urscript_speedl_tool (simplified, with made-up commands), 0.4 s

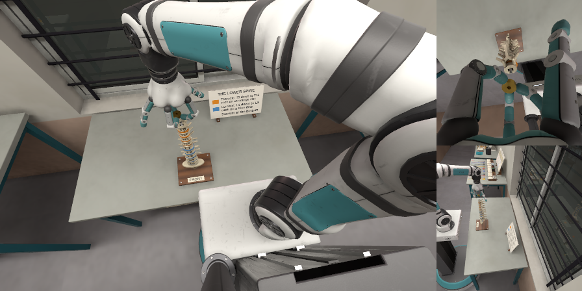R -119 430 331, 0 100 0, 55 0 -83, 21, tips 0 -18 132, 100 -33 140, 12 15 132, -11 15 132, -94 -30 143. Base. Camera 861, 0 88 48, 100 0 0

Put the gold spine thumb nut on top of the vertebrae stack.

speedl(in_tool([0.003, 0.002, 0.019, 0.00, 0.00, 0.00]), a=5)
rq_move(245)
set_thumb([0.000, 0.000, 0.000])
set_index([0.000, 0.000, 0.000])
set_middle([0.000, 0.000, 0.000])
set_ring([0.000, 0.000, 0.000])
set_little([0.000, 0.000, 0.000])
set_base([0.000, 0.000, 0.000])
